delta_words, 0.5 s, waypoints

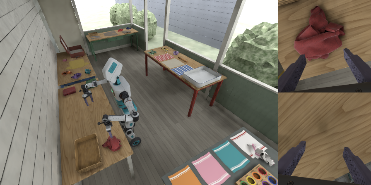R -739 1267 1340, 7 98 -16, 37 12 92, 90. L -386 1317 885, 3 100 -1, -29 2 96, 90. Base. Camera 1506, -3 64 77, 100 5 0

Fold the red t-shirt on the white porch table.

L right 3 down 22 away 14 tipnear 1 cw 23 tipright 4 close 16 B500500500
